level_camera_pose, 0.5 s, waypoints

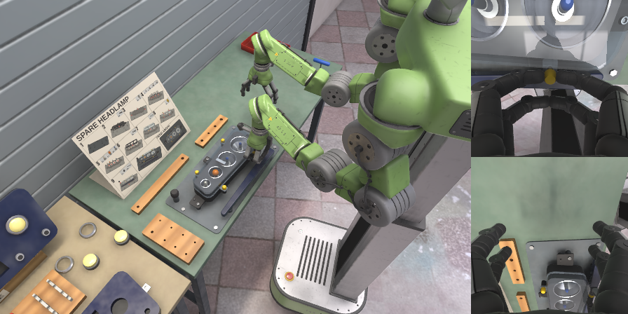R 100 961 1055, -1 100 -1, 83 0 -56, 114, tips 19 -65 147, 18 65 147, -18 65 147, -18 -65 146. L 88 1026 797, 0 100 -1, 56 0 83, 10, tips 19 14 130, 18 -13 130, -18 -6 129, -18 6 130. Base. Camera 1094, 0 79 61, 100 0 0
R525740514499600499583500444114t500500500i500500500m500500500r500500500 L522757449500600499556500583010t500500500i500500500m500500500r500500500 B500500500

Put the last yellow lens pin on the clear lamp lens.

R525740514500600500583499444114t500499500 L522760450500600500557500582000t500494498i500512494m500508495r500491495
